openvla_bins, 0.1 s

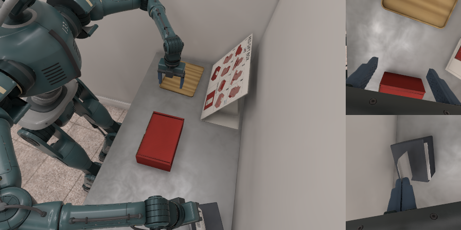R 69 319 668, 52 42 74, -84 41 36, 0. L -10 -149 1011, -5 58 81, 96 24 -11, 90. Base. Camera 1658, 5 -57 -82

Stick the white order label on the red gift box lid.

127 121 118 128 128 128 0 128 128 128 128 128 128 209 128 128 128
